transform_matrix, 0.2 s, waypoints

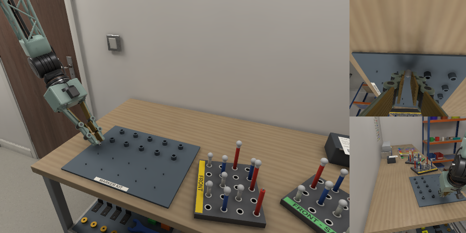R 588 74 52, 41 -48 -78, 77 64 1, 16. Base. Camera 639 -701 547, 30 82 -48, 94 -33 1
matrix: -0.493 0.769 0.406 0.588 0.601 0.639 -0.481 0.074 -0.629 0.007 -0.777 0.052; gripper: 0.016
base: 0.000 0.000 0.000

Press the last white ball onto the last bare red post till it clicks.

matrix: -0.479 0.791 0.381 0.606 0.651 0.611 -0.451 0.050 -0.590 0.031 -0.807 0.076; gripper: 0.000
